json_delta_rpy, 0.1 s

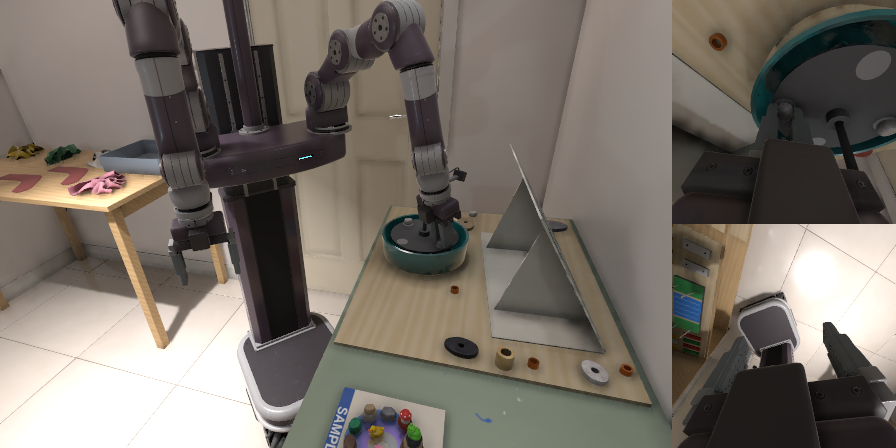R 346 -237 935, 0 0 -100, -17 -98 0, 94. L 442 296 889, 0 26 -97, -100 0 0, 18. Base. Camera 1044 -270 1367, -80 37 -47, 45 89 -6

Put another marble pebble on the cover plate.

{"left": {"grip": 0.01}}
